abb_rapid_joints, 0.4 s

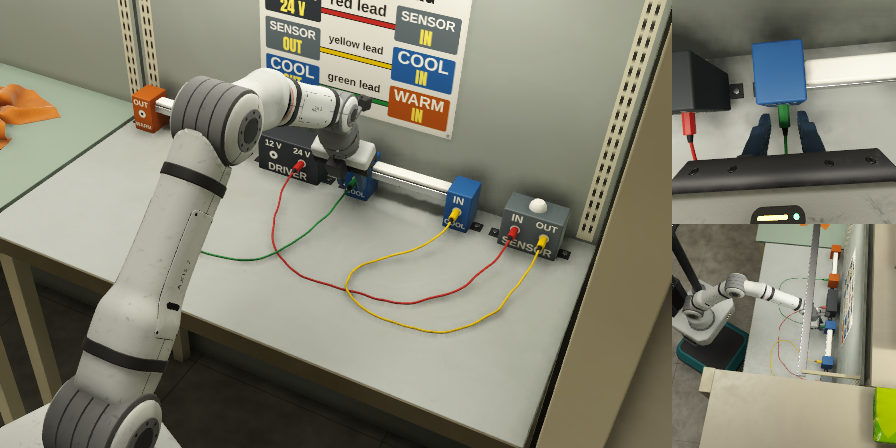R joints -25 39 81 0 35 0, 711 296 57, 38 17 -91, 42 -91 0, 32. Torso joints 376. Camera -120 -626 917, 52 60 -61, 78 -63 4
MoveAbsJ [-24.5,39.3,80.7,-0.3,35.2,0.1], vmax, fine, tool0;
g_MoveTo 32.3;
Set_torso [376.1];

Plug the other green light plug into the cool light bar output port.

MoveAbsJ [-24.5,37.0,81.9,-0.3,36.4,0.0], vmax, fine, tool0;
